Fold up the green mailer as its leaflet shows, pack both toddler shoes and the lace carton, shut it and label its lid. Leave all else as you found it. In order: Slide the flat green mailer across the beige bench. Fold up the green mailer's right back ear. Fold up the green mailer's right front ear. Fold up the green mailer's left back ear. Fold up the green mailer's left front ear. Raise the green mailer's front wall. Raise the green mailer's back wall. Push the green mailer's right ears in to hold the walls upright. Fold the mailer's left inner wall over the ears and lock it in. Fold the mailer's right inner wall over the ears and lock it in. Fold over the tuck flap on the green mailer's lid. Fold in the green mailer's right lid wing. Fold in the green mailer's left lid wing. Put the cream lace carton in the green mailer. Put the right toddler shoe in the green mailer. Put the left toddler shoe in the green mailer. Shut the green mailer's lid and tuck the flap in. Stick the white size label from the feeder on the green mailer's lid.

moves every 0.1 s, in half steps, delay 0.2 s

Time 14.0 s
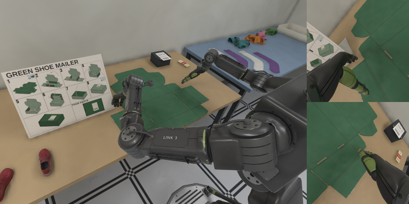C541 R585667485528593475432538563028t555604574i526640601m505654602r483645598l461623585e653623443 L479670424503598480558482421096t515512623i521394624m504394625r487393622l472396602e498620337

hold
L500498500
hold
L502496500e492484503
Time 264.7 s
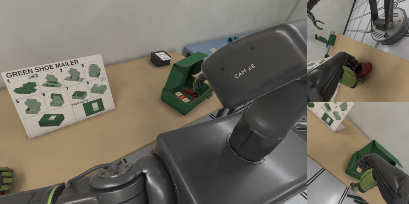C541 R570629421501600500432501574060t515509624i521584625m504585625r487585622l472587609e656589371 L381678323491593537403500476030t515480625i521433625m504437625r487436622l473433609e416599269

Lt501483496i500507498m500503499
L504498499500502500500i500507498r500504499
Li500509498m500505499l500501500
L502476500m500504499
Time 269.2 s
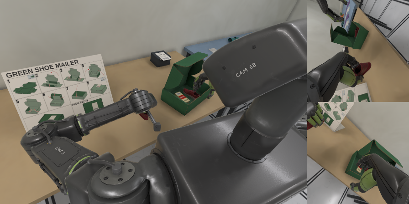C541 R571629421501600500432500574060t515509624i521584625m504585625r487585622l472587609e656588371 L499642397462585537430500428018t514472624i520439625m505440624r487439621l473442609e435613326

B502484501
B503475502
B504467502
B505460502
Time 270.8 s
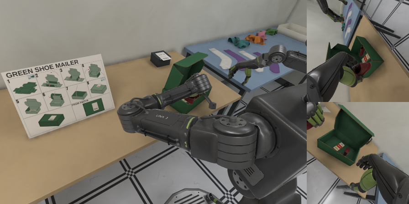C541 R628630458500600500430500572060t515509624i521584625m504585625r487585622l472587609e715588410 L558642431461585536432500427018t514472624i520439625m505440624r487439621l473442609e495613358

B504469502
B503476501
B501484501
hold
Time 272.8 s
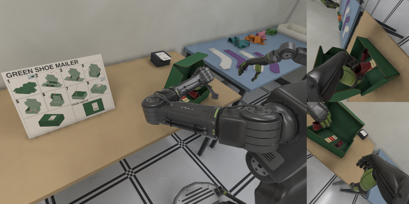C541 R645630469501600500430500571060t515509624i521584625m504585625r487585622l472587609e732588422 L563650453459585532433495426018t515472624i520438625m505440625r487439621l473442609e512613368

L484566515493500497500t502487497i500510497m500504498l500501500
L491558505495500497500
L492548501t501489498i500509498
L498538500t501492498i499507498m500503499
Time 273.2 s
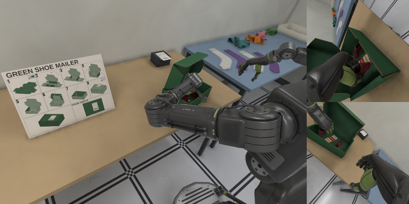C541 R645630469501600500430500571060t515509624i521584625m504585625r487585622l472587609e732588421 L558666459460588527432492427017t515471624i521439625m504440625r488439621l473442609e516618368

L500528498
L500514498t501491498
L498502498
L500498498
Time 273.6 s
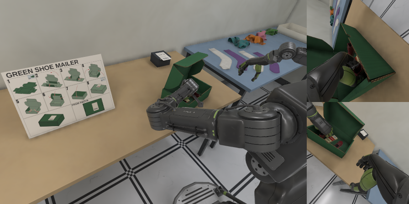C541 R645629469501600500430500571060t515509624i521584625m504585625r487585622l472587609e732588421 L557676459460588526432491427017t515472624i521439625m504441625r488439621l473443609e518621368

hold
R493496497t500504500i500496500m500496500r500496500l500496500 Lt500493499i500505499m500501500
R465482499t500505500i500497500m500499500 L500496498t500498500i500502500
R434464502t500504500i500497500m500497500 Lt500501500i500499500m500499500r500499500l500499500
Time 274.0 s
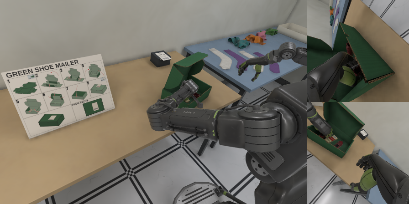C541 R645629469501600500430500571060t515509624i521584625m504584625r487585622l472587609e732588421 L557676460460588526433491427017t515472624i521439625m504441625r488439621l473443609e518622368

R412454504500498498500t500505500i500497500 L498496498t500503500i500497500m500497500r500496500l500496500
R405452502t500500501i500499500m500499500 L498494498t500505499i500495499m500495499r500494500l500494500
R403452501500498500500t500499500m500499500 Lt500516499i500482499m500481500r500488501l499483501
R405454500500498500500 L502494498t500514500i500484500m500483501r500484501l499484501
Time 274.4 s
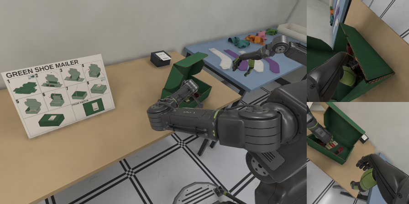C541 R631622470501600499429501571051t515515624i521580625m504581625r487581622l472583609e722591432 L557676460460588526433491427022t515475625i521437625m504439625r488437621l473440609e518622368

R403456503e404486549 L502494498t500508500m500486500l500487500
R401460503500498500500e399480542 L502488500m500495500l500490499
R399466503500498500500e396482534 L504460497502500502500
R399472501e395484526 L507430491503500504500l500495500
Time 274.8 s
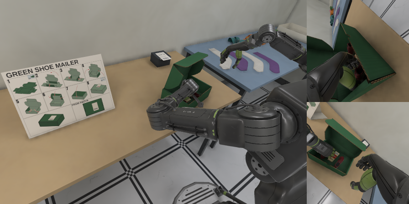C541 R610613470501600499428502570053t515513624i521580625m504581625r487581622l472583609e701590444 L557675460460588526433491427052t515488624i521421625m504421625r488421622l473423610e518621368

R397476502500498500500e394482518 L512412476504500501500
R397480502500498500500e396480510 L518410459504500497500e473466494
R397488502e397482502 L517418439501500494500e483478495
R395492504e398486495 L512426423501500492500e462476463
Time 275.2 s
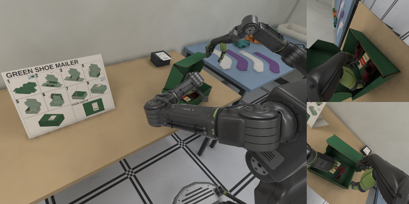C541 R587608472502600498427503569053t515513624i521580625m504581625r487581622l472583609e679586450 L560660457460587529432493427052t515487624i521420625m504420625r488420622l473417609e515617368

R395496504500498500500e397488488 L488448411498500488500
R397498504 L459470407496498486500
R408500504 L440488412495494483500
R425500501 L434496423495490481500
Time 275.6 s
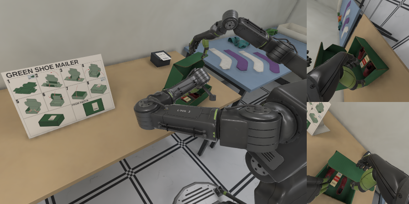C541 R565606472503600497427504568053t515513624i521580625m504581625r487581622l472583609e656582449 L560647440466589529432497427052t515487624i521420625m504420625r488420622l473417609e506611360

R462498500 L441498457496484476500
R492498501 L456498493498478474500
L468498517498472474500
L474500526498472474500
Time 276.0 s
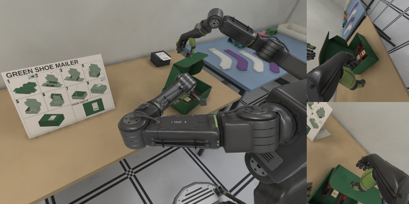C541 R551606472504600498427504568053t515513624i521580625m504581625r487581622l472583609e640580444 L546646427478595524440507421052t515487624i521420625m504420625r488420622l473417609e497606338

L472500529500472474500
L472500529502472475500
L474498528502472475500
L476498528500472476500
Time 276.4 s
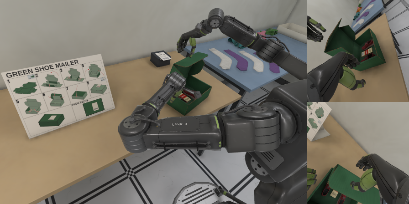C541 R551607473503600498427504568053t515513624i521580625m504581625r487581622l472583609e641580444 L541647432493598521460516410052t515487624i521420625m504420625r488420622l473417609e497607335

L476498528500472476500
L476500528502472475500
L476502528502472475500
L474504528500472476500
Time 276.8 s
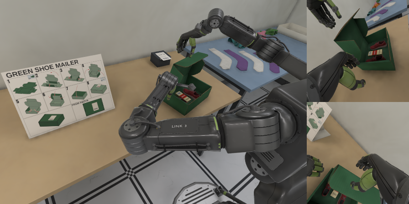C541 R551606473503600498427504568053t515513624i521580625m504581625r487581622l472583609e641580444 L535646439507597522483523404052t515487624i521420625m504420625r488420622l473417609e498610335

L472504529500472474500
L472508529502472473500e505512509
L472510529502472475500
L474512530501472478500
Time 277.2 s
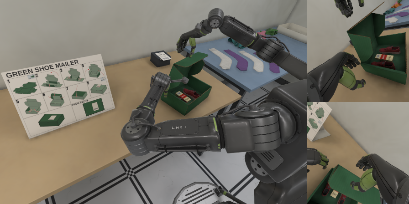C541 R551607473503600498427504568053t515513624i521580625m504581625r487581622l472583609e641580444 L529648445522594525509524403052t515487624i521420625m504420625r488420622l473417609e500613336

L474514530500472476500
L472516531502472475500
L471518533502472475500
L471520533500472476500
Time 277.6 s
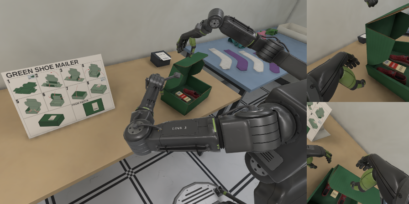C541 R551606473503600498427504568053t515513624i521580625m504581625r487581622l472583609e641580444 L523651453534589532533521408052t515487624i521420625m504420625r488420622l473417609e501616339

L470520531500472476500
L470520531502472475500
L473522533502470475500
L473520533500472476500
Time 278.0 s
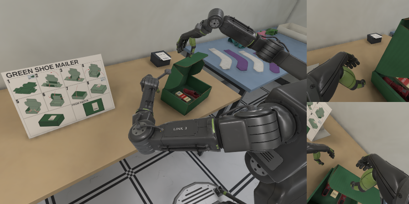C541 R551607473503600498427504568053t515513624i521580625m504581625r487581622l472583609e641580444 L516655460543581541555513417052t515487624i521420625m504420625r488420622l473417609e505621343

L476516528501476478500
L479512521501478482500
L492508511
L498500502500496498500
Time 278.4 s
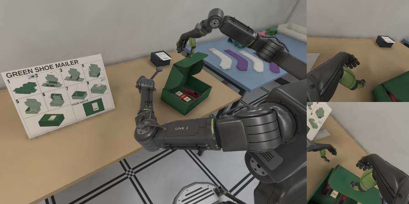C541 R551607473503600498427504568053t515513624i521580625m504581625r487581622l472583609e641580444 L510660467548572550571502429052t515487624i521420625m504420625r488420622l473417609e509626348

hold
hold
hold
L504498499
R504498499
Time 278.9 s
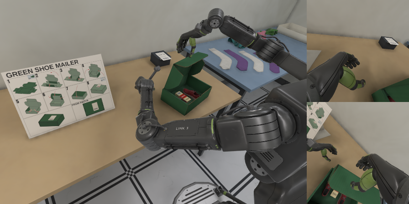C541 R551606473503600498427504568053t515513624i521580625m504581625r487581622l472583609e641580444 L509660468548571552573500432052t515487624i521420625m504420625r488420622l473417609e511627350

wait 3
R506522499502500502500 L526516522t500494500i500505500m500505500r500505500l500509500
R510548498503500504500 L552536547
R510558500503500504500e519534507 L565546555i500505500m500505500r500505500l500504500e548518559
R510554498e517530503 L562544547t500496500i500505500m500505500r500505500l500502500
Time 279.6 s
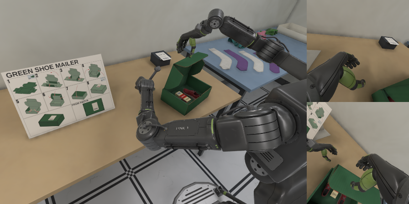C541 R551608473502600499427503568053t515513624i521580625m504581625r487581622l472583609e641581445 L510662470548571552573500432050t515486624i521421625m504421625r488421622l473419610e512627352

R516546487505500505500t500501500e528530508 L550532525t500496500
R527542476507500509500 L537520506t501500500i500501500m501500500
R539544464512500512500t500502500 L522508497t500495500i500503500m500501500
R544546459515500516500 Lt500501500i501500500m501500500
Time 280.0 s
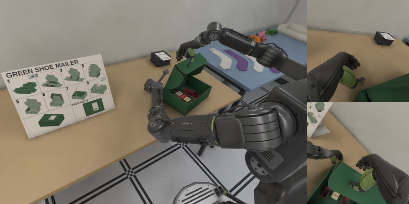C541 R553620472499600501427499568054t515512624i521580625m504581625r487581622l472583609e647588446 L523671480548571552573500432037t515480624i521428625m504428625r488427622l473425610e522631362

R548554458519500519500 Lt500495499i500503499m500502499
R547554460522500523500t500502501 Lt500501500i500499500m500501500
R539548466524500525500
R530544473524500527500
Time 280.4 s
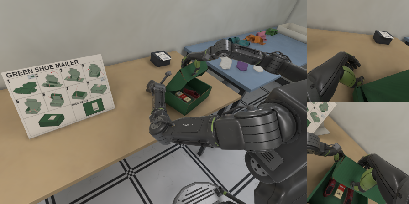C541 R561630465488599512428483567053t515512624i521580625m504581625r487581622l472583609e662599448 L525673480548571552573500432034t515478624i521429625m504428625r488428622l473426610e523633362

R525544478524500527500t500504500
R523544480524500527500t500502500r500497500l500496500
R520538483524500525500t501506499i500497500m500498499r500494500l500494500
R514534486519500519500t501508499i500496500e530548471 Lt501501500
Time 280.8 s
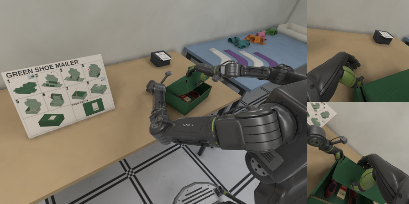C541 R568639459470591528433458562055t514511625i521580625m504581625r487581622l472583609e675612445 L525673480548571552573499432033t515477624i521428625m504429625r488428622l473426610e523633362

R507522493512500512500r500499500e516524483
Rt501507500m500499500r500499499e505510493
R500500500i500498500
hold
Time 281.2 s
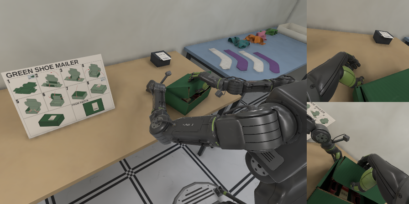C541 R570645456457581540440442555053t514512624i521579625m504580625r487578622l472577609e682622439 L525673480548571551573499432033t515477624i521428625m504429625r488428622l473426610e523633362

R500500500t501504500i500499500r501500500
R506508497505500505500t501503500m500500501 Lt501502500
R511516494507498509500t501502500i499500500
R513520492510498511500
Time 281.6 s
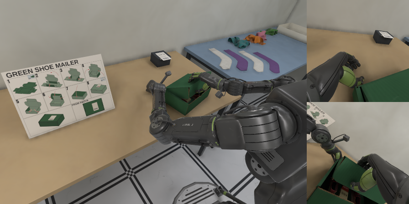C541 R571646456457581540441441555053t514512624i521579625m504580625r487578621l472577609e682622439 L525673480548571551573499432034t515477624i521428625m504429625r488428622l473426610e523633362

R511522492510498511500t501501500
R509522495510500511500i501499500m500499499r499500500
R507520495509500509500 Lt500500501
R506512497t500503500i501498500
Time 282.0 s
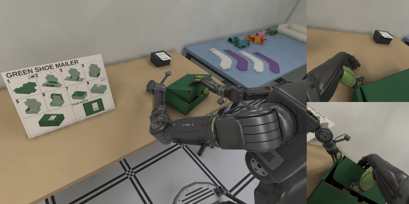C541 R573650455450574544444433549055t515511624i520580625m504581626r488579622l472577609e686627435 L525673480548571552573500432035t516479624i521428625m504429625r488428622l473426610e523633362

R502504500503500504500t500506500i500497500m500498500 Lt499499500
R500498500500500502500t500508500i500496500
R500498500
Ri500495499m500497499l500499500
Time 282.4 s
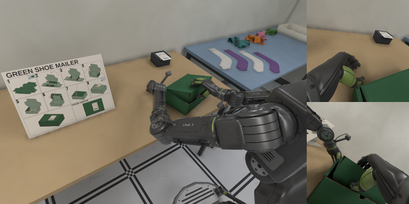C541 R573652454447571547447429547054t515511625i521580625m504581625r487579622l472577609e688631432 L525673480548571552573500432035t515478625i521428625m504429625r488428622l473426610e523633362

Rt500504500i500496500r501499500
Rt500502500i500497500m500498500
hold
R502500498500500498500t499501499
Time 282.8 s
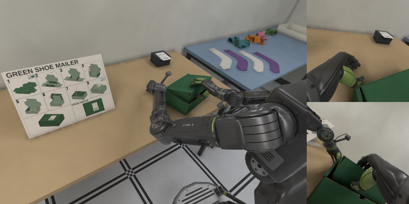C541 R573652454447571547447430547051t515513625i521579625m504580625r488579622l472576609e688631432 L525673480548571552573500432034t515478624i521428625m504429625r488428622l473426610e523633362

R507506495495500493500i500498500
R511510490488500488500
R511510490481500481500t500502500i500499500m500499500e494468525
R509508493478500473500e485458533 L497492496
R507510493475500471500 L480472491
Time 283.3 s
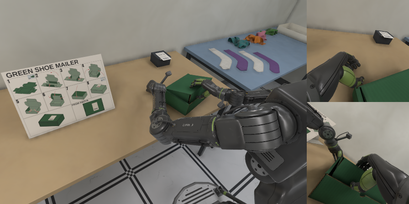C541 R574654453451575544444434550053t514512624i521580626m504580626r488578622l472576609e688629433 L525673480548571552573500432034t515478624i521428625m504429625r488428622l473426610e523633362

R507514493473500472500i499501500m500501500r500503500l500507500 L465452483
R505520493475500471500t501499500 L465436473
R503522495478500475500 L476426465
R503524495485500484500m500498499 L486422462
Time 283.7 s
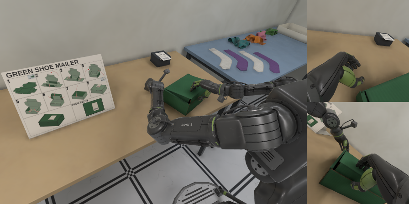C541 R576657452468590529433457560052t514514624i521580626m504581626r488579622l472577610e685621439 L521668478548571552574500432034t515478624i521428625m504429625r488428622l473426610e520631360

R504524497493500491500 L494424462
R504516497 L499434468e470476474
R504508497498500498500m500498500 L500448474
L500474486
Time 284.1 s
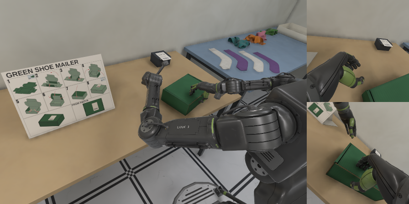C541 R577662451480596519428473564053t515513624i521580626m504581625r488581622l472583610e681619441 L517652471548571552574500432034t515478624i521428625m504429625r488428622l473426610e512627352

Ri501499500
Rm500496501
Ri501499500
hold
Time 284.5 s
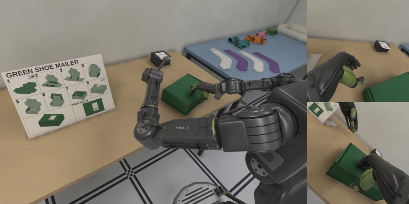C541 R577662451480596518428473564054t515513624i520581625m504582625r488581622l472583610e681619441 L517645467548571552573500432034t515478624i521428625m504429625r488428622l473426610e509624349

Rm500496501
L502496500
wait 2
R504502497t500501500i500499500m500496500r500499500 L504498499500502502500t500498500i500501500m500501500r499502500
R507472503498502500500t500505500i500495500m500494500r500495500l500491500e502478510 L514496498503512506500t500489500i500511500m500511500r500511500l500511500
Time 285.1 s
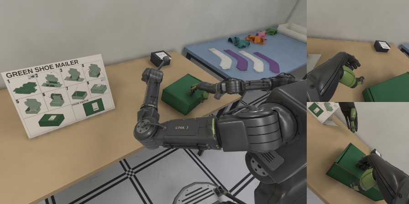C541 R577662451480596519428473563053t515513624i521580625m504581625r488581622l472583610e681619441 L517645467548571552573500432034t515478624i521428625m504429625r488428622l473426610e509624349

R512440514500504502500m500494500 L523496494504524512500t500495499i500502500m500501500r500505500l500506500
R527438542509514505500t500505500i500495500m500495500r500495500l500497500 L527494492504532516500t500496500i500504500m500503500r500504500l500503500
R547460566517522507500t500504500i500495500m500495500r500495500l500498500 L531494491505536517500t500496500i500505500m500505500r500504499l500504500
R557476578520526509500t500504500 L531494493505536517500t500497500i500505500m500505500
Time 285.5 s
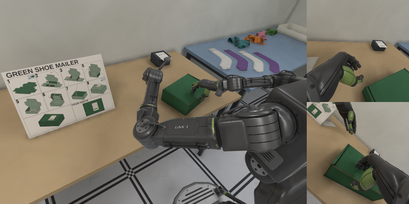C541 R578656453480596519429473565045t515516624i521576625m504576625r488577622l472576610e682615443 L520645467549572548567504426021t515471624i521435626m504435625r488435622l473433610e508623349

R557480584522528511500t500504500m500498500r500497500e541498492 L531494493503536518500t500496500i500505500m500505500
R556484585522528511500i500498500m500499500e535498493 L531496493503536518500t500496499i500503499m500501499r500501500
R555488583522526511500i499500500e531502489 L531494493505536517500t501491497i500505498m500502499
R556492585520526509500e526506488 L531496491505536517500t500499500i500502500m500501500
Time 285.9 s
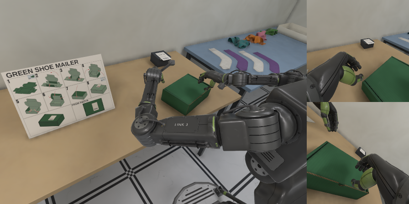C541 R589650469479591535444459572036t516521624i521572625m504571625r488573622l472574610e690614441 L526645465551578537544513411015t515468624i521438626m504438625r488439621l473436610e506619349

R556494585520526509500e521508489 L529494491505536517500t500496499i500503500m500502500
R555500583520526509500e515510490 L531496491503536518500t501493498i500504499m500503499
R556502585520524509500e509510493 L531494493503536518500t500503501i500498500m500500501
R556508585520524509500e503512493 L531496493504536516500m500499501
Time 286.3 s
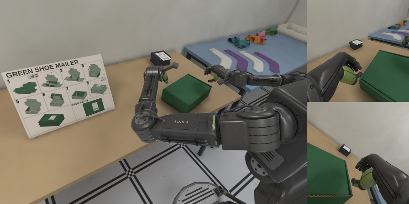C541 R601648489481583552462445574034t516522624i520571625m504571625r488572622l472574610e697615439 L532644463548584526516520403008t515464623i521442625m504440625r488439621l473437610e506617352

R554512585518524509500e495514495 L533496491504536516500m500498501
R551512583518522509500e487516496 L531494491505536517500
R553512581517522507500e482516499 L531496491505536517500
R547512572515520506500 L531496491503534518500
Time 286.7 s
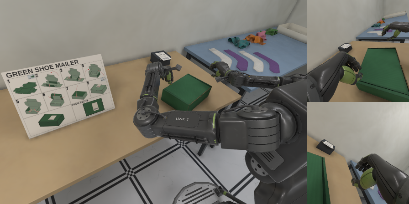C541 R612650508486574566479433571034t516522624i520572625m504571625r488572622l472574610e698617437 L539644462543589516487523404010t515466624i521440625m504440626r488439621l473437610e507616356

R537510557513516506500 L531494491503534518500
R523504533509510505500 L531494491505536517500
L533494491504536516500
L533494489504536516500
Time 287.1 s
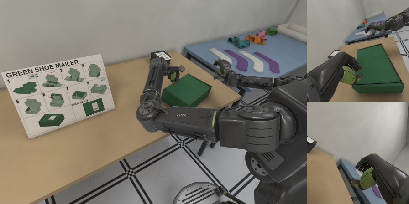C541 R623652525493565575493424565034t516522624i520572625m504571625r488572622l472574610e694620437 L545644460534594508460522411012t515467624i521440625m504440625r488439621l473437610e509615361

L531496489505534517500
L531496491505534517500
L533496491503536518500
L531496489503536518500
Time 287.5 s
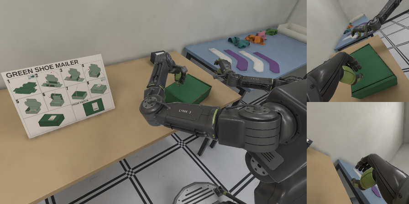C541 R624652526493564576495423564034t516522624i520572625m504571625r488572622l472574610e694621437 L552643458523597504435518426012t515467624i521440625m504440625r488439621l473437610e512613367

L531496489504534516500
L527494490504530514500
L523496490502526512500
L513498494501516508500
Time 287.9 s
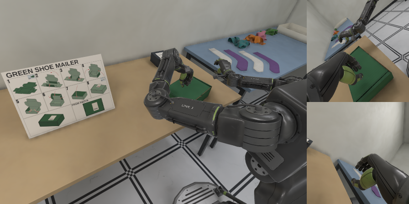C541 R624652526494564576495423564034t516522624i520572625m504571625r488572622l472574610e694621437 L558643457511599502416510447012t515467624i521440625m504440625r488439621l473437610e515611373

hold
hold
hold
hold
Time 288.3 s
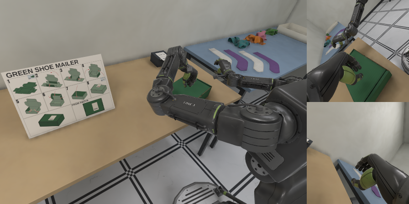C541 R624652526493564576495423564034t516522624i520572625m504571625r488572622l472574610e694621437 L561643456504600502410505458012t515467624i521440625m504440625r488439621l473437610e517609376

hold
R497496496 L499498496
hold
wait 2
B501498503
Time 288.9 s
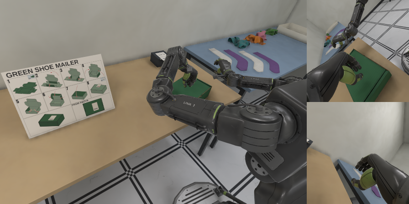C541 R623652526494564576495423564034t516522624i520572625m504571625r488572622l472574610e694621437 L561643456505600502410505458012t515467624i521440625m504440625r488439621l473437610e517609376

B502491511
B505481523
B508471536
B511462547
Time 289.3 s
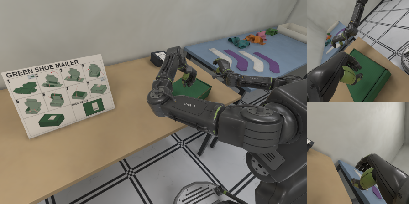C541 R620652527492564576493423564034t516522624i520572625m504571625r488572622l472574610e693621439 L560643455505600503411506455012t515467624i521440625m504440625r488439621l473437610e518609375

B513454556
B516449563
B517445569
B519442573
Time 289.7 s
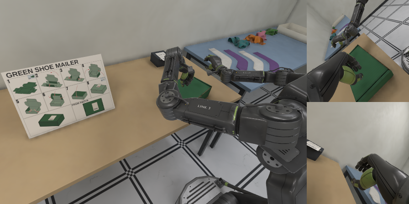C541 R606652537481564574484423562034t516522624i520572625m504571625r488572622l472574610e691621458 L557643457504600503418505443012t515467624i521440625m504440625r488439621l473437610e526609372

B519440575
B519441574
B518443572
B517448566
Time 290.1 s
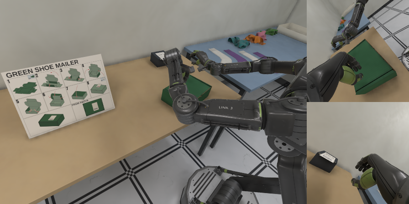C541 R582652547465564568471423557034t516522624i520572625m504571625r488572622l472574610e682621488 L552643458503600504433505426012t515467624i521440625m504440625r488439621l473437610e540609368

B514453559
B512460551
B509468541
B506477528
